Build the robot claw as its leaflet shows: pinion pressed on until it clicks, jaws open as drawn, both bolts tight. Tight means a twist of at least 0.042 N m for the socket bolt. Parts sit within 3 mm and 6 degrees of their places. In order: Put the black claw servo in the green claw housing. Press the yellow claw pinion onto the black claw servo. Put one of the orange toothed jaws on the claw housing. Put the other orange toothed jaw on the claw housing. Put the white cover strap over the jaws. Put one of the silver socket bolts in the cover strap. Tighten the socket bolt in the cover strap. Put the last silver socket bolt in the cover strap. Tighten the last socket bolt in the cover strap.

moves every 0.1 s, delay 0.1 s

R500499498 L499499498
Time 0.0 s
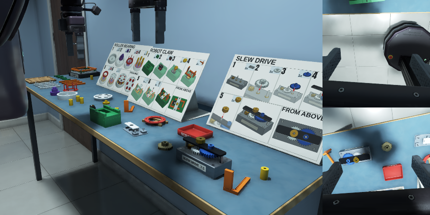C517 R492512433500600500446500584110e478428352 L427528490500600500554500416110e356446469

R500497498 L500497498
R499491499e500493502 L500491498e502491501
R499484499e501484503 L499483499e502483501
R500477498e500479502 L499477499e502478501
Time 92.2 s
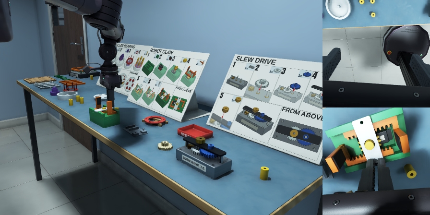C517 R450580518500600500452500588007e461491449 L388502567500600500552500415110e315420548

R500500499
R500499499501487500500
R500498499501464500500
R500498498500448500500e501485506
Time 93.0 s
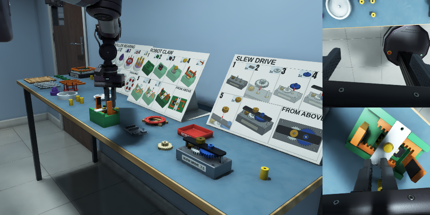C517 R450580518500600500400500506013e462485450 L387502568500600500552500415110e315420548

R499499499500442500500
R499499499500442500500
R500499498500443500500
R500499498500443500500e495482509
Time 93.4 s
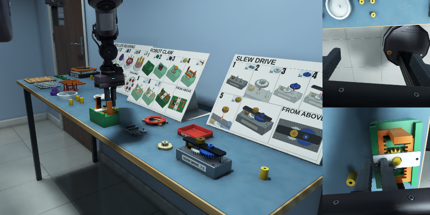C517 R450580518500600500432500427013e461478453 L387502567500600500552500415110e315420548

R500499499500443500500
R500499499500443500500e495490506
R499499499500443500500e497497502
R500499498500442501500e499501500
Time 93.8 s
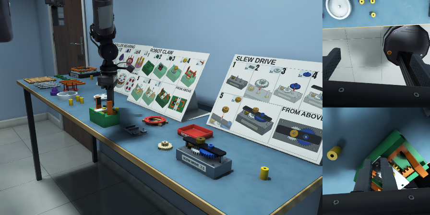C517 R450580518500600500512500401013e459471455 L387502568500600500552500415110e315420548

R500499498500442501500e499501502
R500499498501443500500e499498502
R499500499501443500500e498499502
R499500499500443500500e498503503
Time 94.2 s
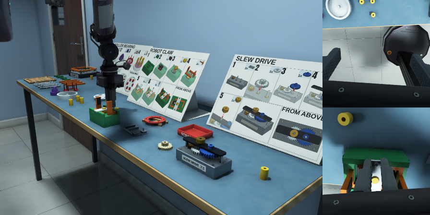C517 R450580518500600500584500445013e460470455 L388502567500600500552500415110e315420548

R499499499500443500500e499504502
R500498499500442500500e499503500
R500499498500442500500e499503501
R500500498500443500500e498501502
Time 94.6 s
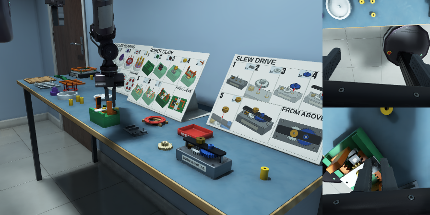C517 R450580518500600500596500529013e460471455 L387502568500600500552500415110e315421548

R500499498500443500500e498499503
R499499498500456500500e499502501
R499499499500479500500
hold
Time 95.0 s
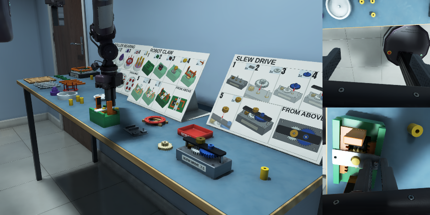C517 R450580518500600500553500585013e460471455 L387502568500600500552500415110e315420548

hold
hold
R500499498500500500487
hold
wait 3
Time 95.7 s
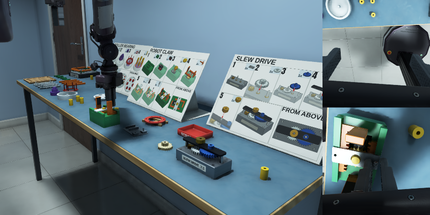C517 R450580518500600500552500586006e459471456 L387502567500600500552500415110e315420548

hold
R499500499501513500500
R499500499501536500500
R499501498500552500500
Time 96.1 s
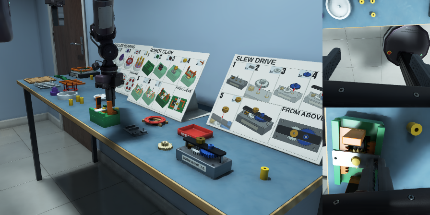C517 R450580518500600500564500576005e460471455 L387502568500600500552500415110e315420548

R499502498500557500500
R499502498500557500500
R500503498500557500500
R500503498500558500500
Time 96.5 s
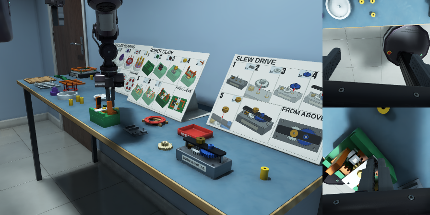C517 R450580518500600500600500502005e461479452 L387502567500600500552500415110e315420548

R500503498500558500500
R500503498500558500500
R500503498500558500500
R500503498500558499500e497512498
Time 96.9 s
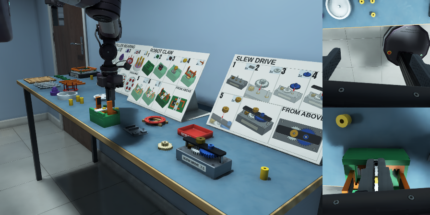C517 R450580519500600500566500425005e461486450 L387502567500600500552500415110e316420548

R500503498500558499500e497507500
R500503498500558500500e498502501
R500503497500557500500e498502502
R500503497500557500500e499502500
